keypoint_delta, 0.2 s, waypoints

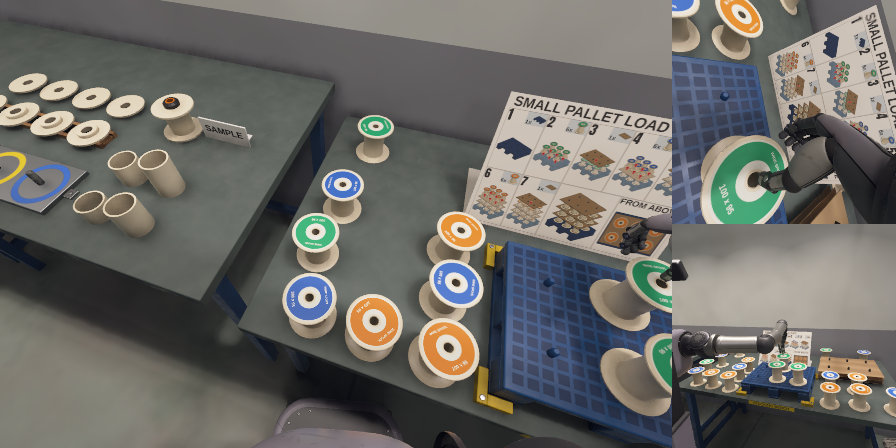R 522 459 242, 14 94 -30, -17 32 93, 51, tips 13 7 104, 18 71 105, 3 70 105, -10 71 102. Base. Camera 635, 0 82 57, 100 0 0

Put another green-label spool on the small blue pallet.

R497476502498501503500498495t500500500i500500500m500500500r500500500 B500500500
